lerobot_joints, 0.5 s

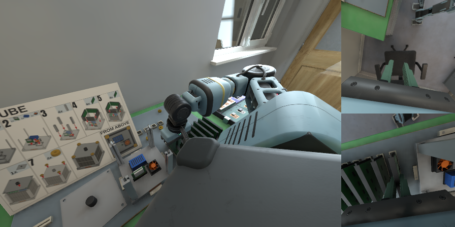R joints -35 100 58 141 86 -82 80, 330 -327 860, 0 0 -100, 34 94 0, 11. L joints 149 79 -83 122 116 -116 126, 346 381 1083, 0 0 -100, -97 25 0, 26. Torso joints 364. Base. Head -55 38. Camera 178 -71 1278, 45 -65 -62, -82 -57 0
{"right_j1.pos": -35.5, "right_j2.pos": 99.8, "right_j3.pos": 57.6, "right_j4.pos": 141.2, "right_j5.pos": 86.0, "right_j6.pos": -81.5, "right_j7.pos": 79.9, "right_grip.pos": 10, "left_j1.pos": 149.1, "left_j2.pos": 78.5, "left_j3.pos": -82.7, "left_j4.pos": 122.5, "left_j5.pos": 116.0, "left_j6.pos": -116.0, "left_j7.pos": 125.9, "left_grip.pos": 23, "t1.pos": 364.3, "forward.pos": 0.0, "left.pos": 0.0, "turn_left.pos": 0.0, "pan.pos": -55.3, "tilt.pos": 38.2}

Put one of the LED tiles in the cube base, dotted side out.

{"right_j1.pos": -31.9, "right_j2.pos": 102.6, "right_j3.pos": 63.6, "right_j4.pos": 140.7, "right_j5.pos": 94.9, "right_j6.pos": -85.7, "right_j7.pos": 69.4, "right_grip.pos": 0, "left_j1.pos": 149.0, "left_j2.pos": 78.5, "left_j3.pos": -82.7, "left_j4.pos": 122.4, "left_j5.pos": 116.0, "left_j6.pos": -116.0, "left_j7.pos": 125.8, "left_grip.pos": 23, "t1.pos": 364.5, "forward.pos": 0.0, "left.pos": -0.1, "turn_left.pos": 0.0, "pan.pos": -55.3, "tilt.pos": 38.2}
